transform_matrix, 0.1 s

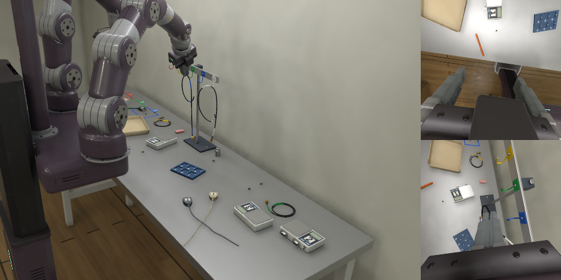R 517 183 372, 36 46 -81, 91 1 41, 1. L 315 321 375, 0 0 -100, 0 -100 0, 94. Base. Camera -267 -1168 819, 51 75 -43, 84 -55 3
right matrix: -0.196 0.913 0.357 0.517 0.888 0.011 0.459 0.183 0.415 0.407 -0.813 0.372; gripper: 0.001
left matrix: 1.000 0.000 -0.002 0.315 0.000 -1.000 -0.001 0.321 -0.002 0.001 -1.000 0.375; gripper: 0.094
base: 0.000 0.000 0.000

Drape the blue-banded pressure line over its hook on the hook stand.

right matrix: -0.196 0.913 0.357 0.517 0.888 0.011 0.459 0.185 0.415 0.408 -0.813 0.372; gripper: 0.000
left matrix: 1.000 0.000 -0.001 0.316 0.000 -1.000 -0.001 0.322 -0.001 0.001 -1.000 0.375
